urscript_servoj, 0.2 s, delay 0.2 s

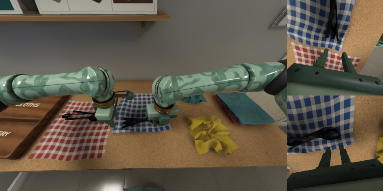R joints 107 26 -101 120 117 -95 114, 406 -67 868, 0 2 -100, 12 -99 -2, 26. L joints 97 39 -86 125 125 -114 34, 409 130 894, 0 1 -100, -100 0 0, 41. Torso joints 232. Base. Head 0 46. Camera 194 0 1267, 70 0 -72, 0 -100 0
servoj([1.8715, 0.4625, -1.7661, 2.0868, 2.0494, -1.6503, 1.9904]) # right
rq_move(194) # right
servoj([1.7011, 0.6748, -1.4966, 2.1837, 2.1797, -1.9982, 0.5995]) # left
rq_move(159) # left
set_torso([0.232])
set_base([0.000, 0.000, 0.0000])
set_head([0.0007, 0.7986])

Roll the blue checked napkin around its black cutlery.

servoj([1.8636, 0.5115, -1.7051, 2.1150, 2.0986, -1.7253, 1.7296]) # right
rq_move(184) # right
servoj([1.7067, 0.6752, -1.4960, 2.1867, 2.1847, -1.9996, 0.6031]) # left
set_torso([0.231])
